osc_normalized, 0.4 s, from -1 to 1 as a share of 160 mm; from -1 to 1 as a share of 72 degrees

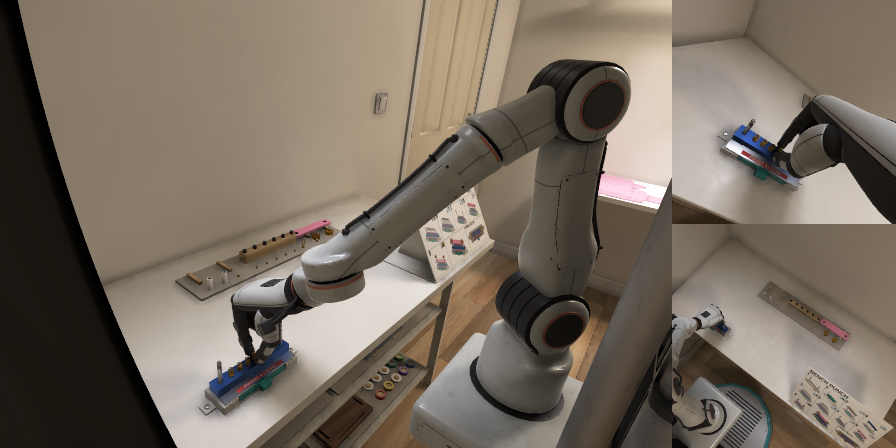R 459 315 861, 11 0 -99, 99 0 11, 0, tips 21 52 176, 23 81 178, 9 63 93, -14 59 82, -31 58 75. Base. Camera -19 693 1406, 57 -71 -41, -76 -65 7

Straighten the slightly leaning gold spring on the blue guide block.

[0.000, 0.000, 0.000, 0.000, 0.000, 0.000, 0.94, 0.000, -0.017, -0.002, -0.004, 0.008, 0.001, 0.000, 0.000, 0.000, 0.000, 0.000, 0.000, 0.000, 0.000, 0.000, 0.000, 0.000, 0.000]
